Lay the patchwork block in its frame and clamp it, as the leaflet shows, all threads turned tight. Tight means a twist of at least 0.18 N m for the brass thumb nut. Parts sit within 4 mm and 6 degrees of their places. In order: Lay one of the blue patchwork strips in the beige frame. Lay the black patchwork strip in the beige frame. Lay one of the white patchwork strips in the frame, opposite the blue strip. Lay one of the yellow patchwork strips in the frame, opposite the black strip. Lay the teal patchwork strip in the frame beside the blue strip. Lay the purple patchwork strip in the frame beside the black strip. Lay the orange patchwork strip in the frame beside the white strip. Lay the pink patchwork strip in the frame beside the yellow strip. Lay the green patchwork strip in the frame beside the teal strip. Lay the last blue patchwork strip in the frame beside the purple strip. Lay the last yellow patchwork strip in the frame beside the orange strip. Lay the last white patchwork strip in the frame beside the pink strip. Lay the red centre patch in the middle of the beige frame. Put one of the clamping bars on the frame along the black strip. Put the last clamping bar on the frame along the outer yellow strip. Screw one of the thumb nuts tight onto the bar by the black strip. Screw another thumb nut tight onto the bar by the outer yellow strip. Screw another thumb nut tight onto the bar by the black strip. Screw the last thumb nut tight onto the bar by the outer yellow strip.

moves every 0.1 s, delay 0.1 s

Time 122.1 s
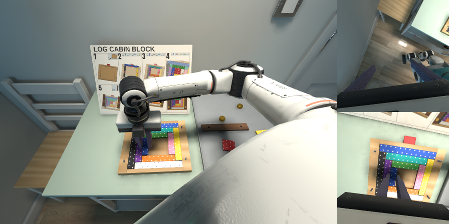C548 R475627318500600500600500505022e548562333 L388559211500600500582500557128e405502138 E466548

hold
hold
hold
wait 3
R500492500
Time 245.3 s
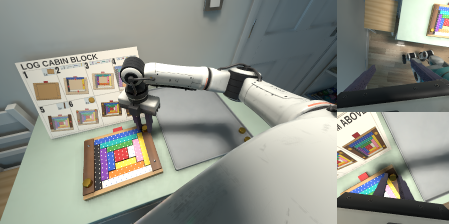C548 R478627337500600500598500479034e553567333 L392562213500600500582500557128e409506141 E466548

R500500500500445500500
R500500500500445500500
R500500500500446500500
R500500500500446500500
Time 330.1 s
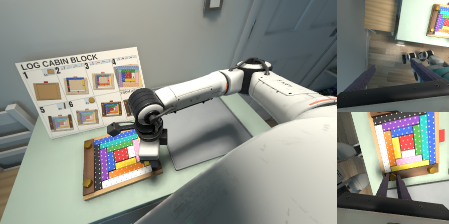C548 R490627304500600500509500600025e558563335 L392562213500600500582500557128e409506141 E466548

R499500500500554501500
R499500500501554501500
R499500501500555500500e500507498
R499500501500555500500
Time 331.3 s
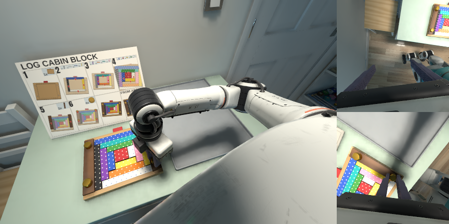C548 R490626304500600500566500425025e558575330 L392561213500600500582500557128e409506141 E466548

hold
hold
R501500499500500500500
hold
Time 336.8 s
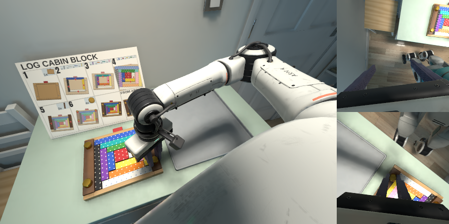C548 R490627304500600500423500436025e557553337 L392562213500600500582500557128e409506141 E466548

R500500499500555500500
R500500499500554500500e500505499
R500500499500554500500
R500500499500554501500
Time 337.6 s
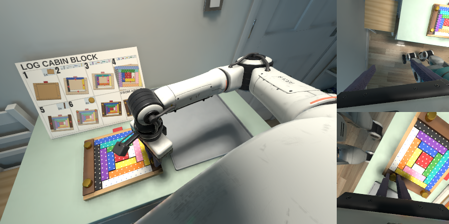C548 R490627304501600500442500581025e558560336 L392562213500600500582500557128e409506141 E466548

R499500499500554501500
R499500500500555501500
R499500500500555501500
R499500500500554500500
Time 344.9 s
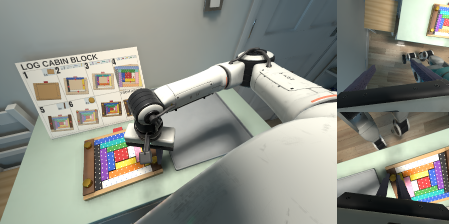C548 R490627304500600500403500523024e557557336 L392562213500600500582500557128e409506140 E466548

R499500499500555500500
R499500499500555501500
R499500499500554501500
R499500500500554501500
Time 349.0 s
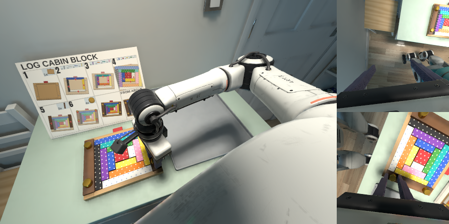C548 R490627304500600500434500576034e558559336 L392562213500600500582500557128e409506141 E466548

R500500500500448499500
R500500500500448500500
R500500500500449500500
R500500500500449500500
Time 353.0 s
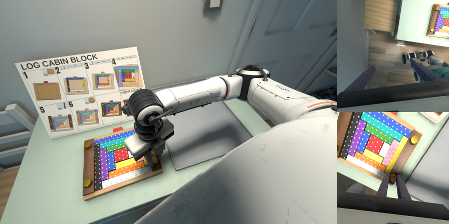C548 R490627303500600500583500556024e558567333 L392562213500600500582500557128e409506141 E466548

R499500500500530500500
R500500500500511500500
hold
hold
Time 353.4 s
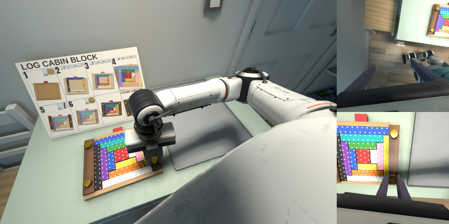C548 R490627303500600500597500522024e558569333 L392562213500600500582500557128e409506141 E466548

hold
R499500500500515500500
R499500500500526500500
R500500500500520500500
hold
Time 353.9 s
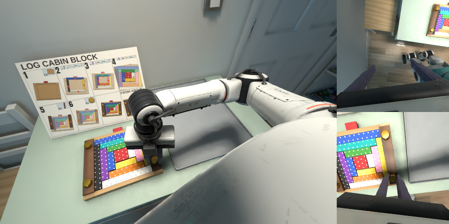C548 R490627303500600500600500500025e558570332 L392562213500600500582500557128e409506141 E466548

hold
hold
R500500500500524500500
R500500500500547500500
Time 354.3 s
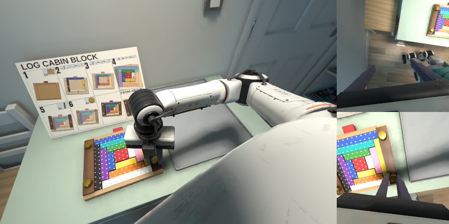C548 R490627304500600500600500493025e558570332 L392562213500600500582500557128e409506141 E466548

R500500500500555500500
R500500500500552500510
R500500500500533500500
hold
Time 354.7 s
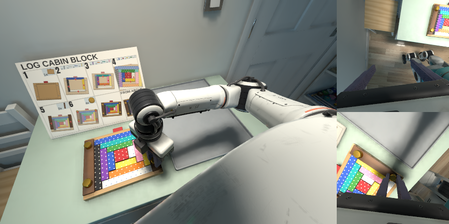C548 R490627303500600500569500427025e559575330 L392562213500600500582500557128e409506141 E466548

hold
hold
R500500500500501500500
hold
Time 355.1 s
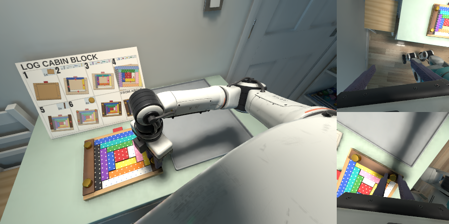C548 R490627304500600500565500424035e559575330 L392562213500600500582500557128e409506141 E466548

hold
R500492500
R500482500500499500507e495489505
R501471499501497500500e494476511
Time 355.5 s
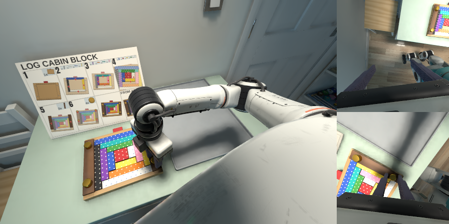C548 R490625303500600500565500424035e558575330 L392562213500600500582500557128e409506141 E466548

R504463497500494500518e495465514
R509459493500491500500e498456514
R515459488500490500521e503450512
R522461483500489499500e508449509
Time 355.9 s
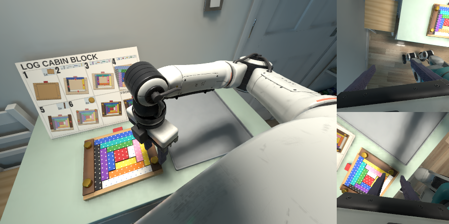C548 R493608301499600501573501431063e557561335 L392562213500600500582500557128e409506141 E466548

R526465479499489499505e512454505
R522474482499492500500e511467501
R515484488499495500500e508478500 Le500500500
R507492494499497499500e504487500
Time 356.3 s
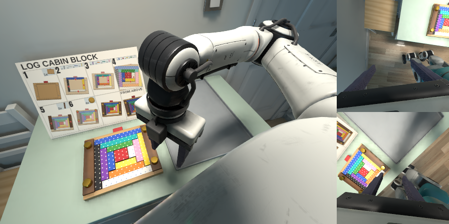C548 R502595294499600501581501442070e561542338 L392561213500600500582500557128e408506141 E466548

Re499498500
hold
hold
hold
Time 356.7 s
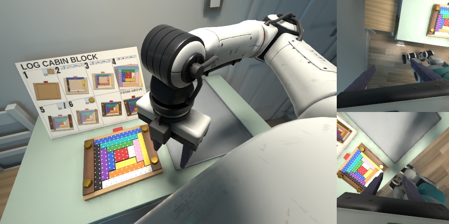C548 R503594293500600500582500443070e562539338 L392562213500600500582500557128e409506141 E466548

hold
hold
hold
hold
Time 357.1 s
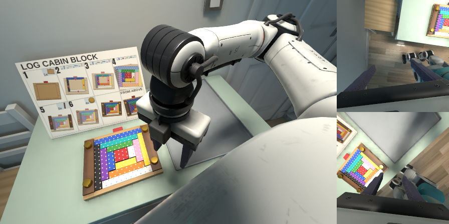C548 R503594293500600500582500443070e562539338 L392562213500600500582500557128e409506141 E466548

hold
hold
hold
hold
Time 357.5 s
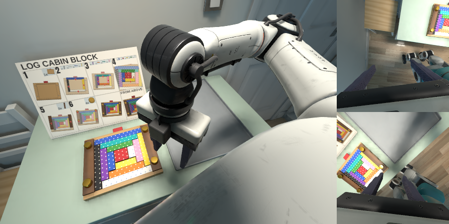C548 R503594293500600500582500443070e562539338 L392562213500600500582500557128e409506141 E466548

done
